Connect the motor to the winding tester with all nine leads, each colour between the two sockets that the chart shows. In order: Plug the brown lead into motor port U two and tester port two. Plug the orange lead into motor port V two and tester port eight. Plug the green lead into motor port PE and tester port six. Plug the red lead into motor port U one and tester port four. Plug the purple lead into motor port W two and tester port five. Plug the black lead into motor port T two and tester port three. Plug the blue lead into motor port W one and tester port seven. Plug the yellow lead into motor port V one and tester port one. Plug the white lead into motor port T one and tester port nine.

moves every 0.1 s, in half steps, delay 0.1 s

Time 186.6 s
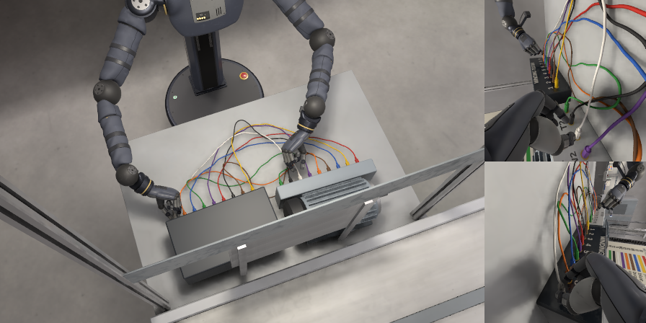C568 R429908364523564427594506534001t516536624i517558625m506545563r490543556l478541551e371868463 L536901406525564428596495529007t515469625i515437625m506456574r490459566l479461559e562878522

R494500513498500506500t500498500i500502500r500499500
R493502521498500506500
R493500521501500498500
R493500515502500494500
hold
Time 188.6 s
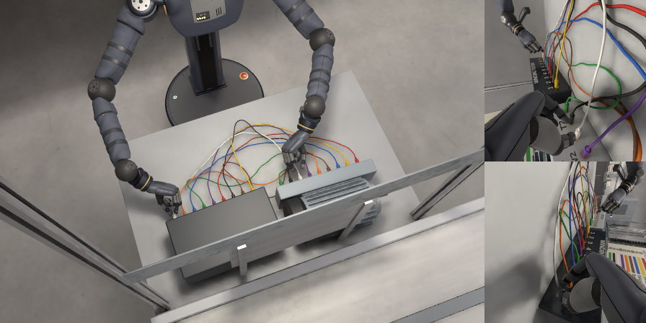C568 R428908368523564427594506534000t515538624i516554625m506544570r490540562l479539556e366869466 L536901406525564428596495529007t515469625i515437625m506456574r490459566l479461559e562878522

R505496485t500508498i501492497m500500497r500500497l500500498
R506498481t500506498i501493498m500500497r500501498l500501498
R507498477m500500499
R507500477i501494498r499501501l500501501
R505502477m500500502
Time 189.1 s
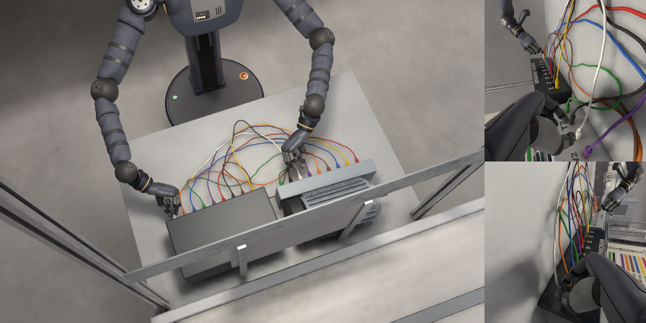C568 R428907367523565427594506535000t517537624i517553625m507544566r491541559l479540553e369868464 L536901407525564427596495529007t515469625i515437625m506456574r490459566l479461559e562878522

R504502480r500500502l500500502
R504502480m500500502
Rr500500501
hold
hold
R500504492i500495498m500500501r500500501
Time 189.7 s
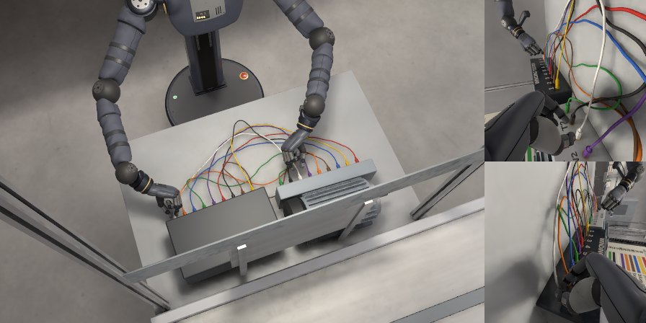C568 R428907366523565428594506535000t517537624i517553625m507544569r490541561l479540555e371868463 L536901407525564427596495529007t515469625i515437625m506456574r490459566l479461559e562878522

R497502501t498502499i500500499m500500502r500500502l500500501
R495496509t498496500i499507500m500499503l500500502e474494509
R495486515t499494501i499509501m500499504r500500502
R491472520i499508501m500500502r500500502l500500502
R491462520m500501502r500500502
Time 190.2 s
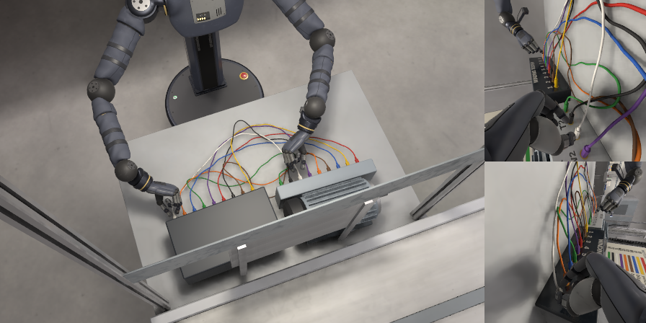C568 R428906368523564427594506534004t515533624i516560625m507543573r490541564l478540557e366867465 L536902406525564428596495529007t515469625i515437625m506456574r490459566l479461559e562879522

R494474513t500499500i500501500r500500502 L498498499
Rl500499501 L498500499
R500500500501500498500r500499501
hold
Rl501500501
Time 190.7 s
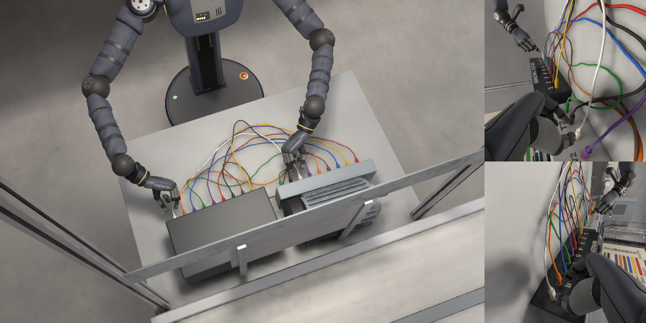C568 R427901370523564427594505534007t515531625i516563626m507544574r490540566l478539559e362865467 L536901406525564428596495529007t515469625i515437625m506456574r490459566l479461559e562878522

R502500501 L503500503
L502500501
R501496503t500492500i500508500 L500490506t500508500i500492500e509490505
R497486510t500483500i500516500 L496474520t500517500i500484500
R493478517t500483500i499516500 L503458537t500516500i500484500
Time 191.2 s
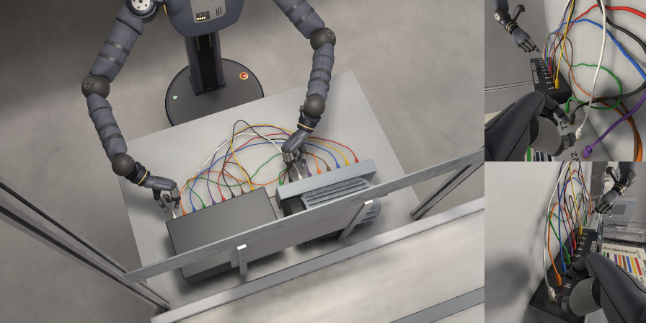C568 R427901371523564427594505534013t515527625i516567626m507544574r490540566l479539560e362865467 L536900407525564428596495529013t515473625i515433625m506456574r490459566l479461559e563878523

R491472520 L513448552
R492468525 L538450560
R488464530 L562466562
R483464534 L579478561
R480464538 L584482560
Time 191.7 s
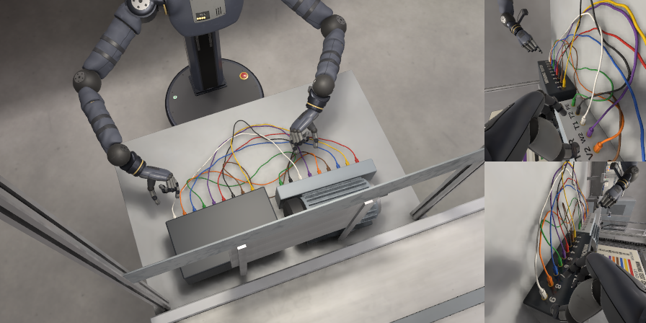C568 R424893377523564427594505534034t515513625i515580626m507544574r490540566l479539560e355862470 L545889421526564427595495529033t515486625i515420625m506456574r490459566l479461559e573874534

R477468539 L584482558
R477472539 L584482558
R478476537 L584482558
R479478533 L583482558
R480480529e472478523 L577484554
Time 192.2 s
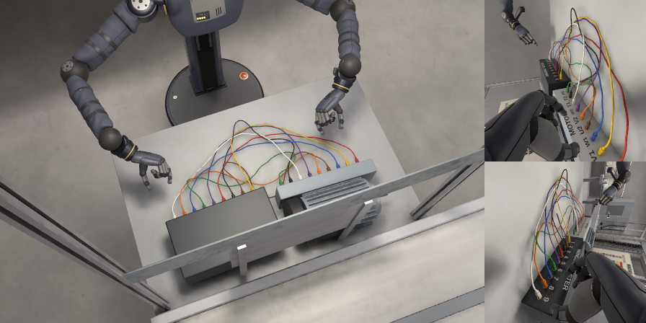C568 R418885387523564427594505534034t515513625i515580626m507544574r490540566l479539560e345858477 L568884437525564427596495529033t515486625i515420625m506456574r490459566l479461559e582870551

R483484526 L567486546e517478545
R486486523 L555490538
R488488519 L545490529
R492492512 L529494520
R496496505 L514498509
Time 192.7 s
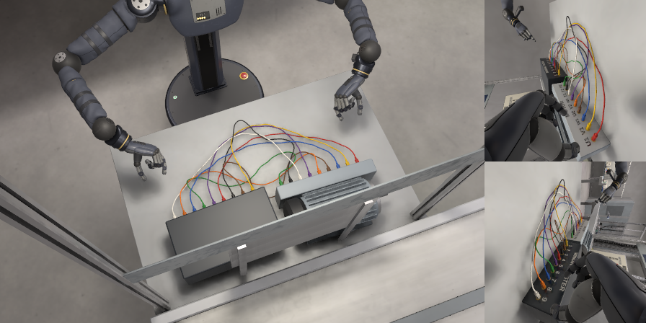C568 R414881393523564427594505534034t515513625i515580626m507544574r490540566l479539560e338854483 L583881448525564427596495529033t515486625i515420625m506456574r490459566l479461559e586866562

hold
hold
hold
hold
hold
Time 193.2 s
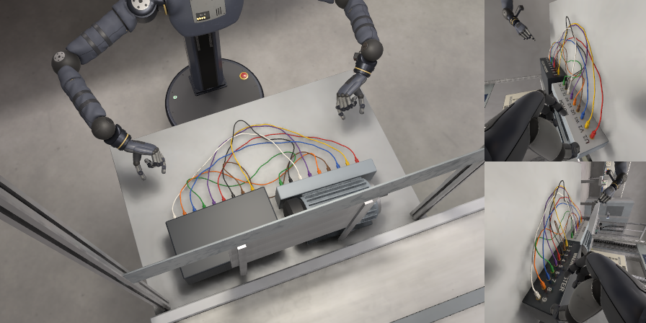C568 R414881394523564427594505534034t515513625i515580626m507544574r490540566l479539560e338854484 L584881448525564428596495529033t515486625i515420625m506456574r490459566l479461559e586866563

hold
hold
hold
hold
hold
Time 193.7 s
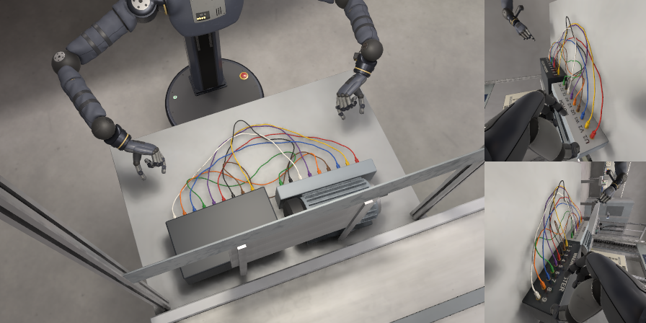C568 R414881394523564427594505534034t515513625i515580626m507544574r490540566l479539560e338854484 L584881448525564428596495529033t515486625i515420625m506456574r490459566l479461559e586866563

done
